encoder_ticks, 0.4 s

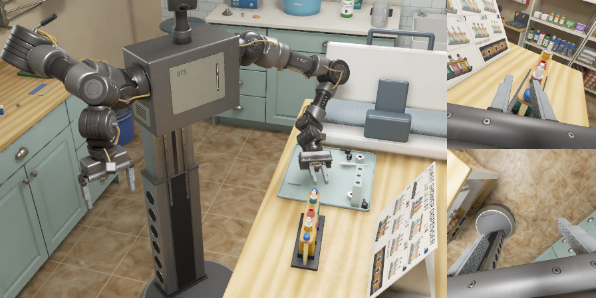R joints -19 132 17 113 -66 32 134, 418 -476 407, 0 0 -100, 0 -100 0, 110. L joints 43 64 -107 120 44 -13 -132, 476 253 155, 81 -53 -24, -54 -84 1, 28. Torso joints 925. Base. Camera 1488 -884 1230, -69 50 -53, 60 80 -3
1831,3547,2238,3336,1302,2417,3570,110,2533,2773,835,3409,2545,1900,546,28,925,0,0,2048

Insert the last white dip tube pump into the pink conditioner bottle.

1832,3548,2239,3336,1301,2417,3571,110,2410,2815,843,3569,2815,1504,430,28,925,0,0,2048
